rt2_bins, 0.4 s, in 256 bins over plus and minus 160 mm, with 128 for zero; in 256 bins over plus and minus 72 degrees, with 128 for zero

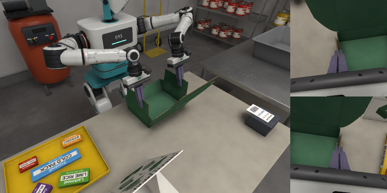R 504 -120 131, 28 -1 -96, -2 -100 1, 2. L 510 167 135, 29 0 -96, -2 -100 0, 2. Base. Camera 999 -524 734, -58 49 -65, 64 76 1

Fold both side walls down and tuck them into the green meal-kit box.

0 128 110 135 128 128 128 164 128 126 129 128 128 128 255 128 128 128
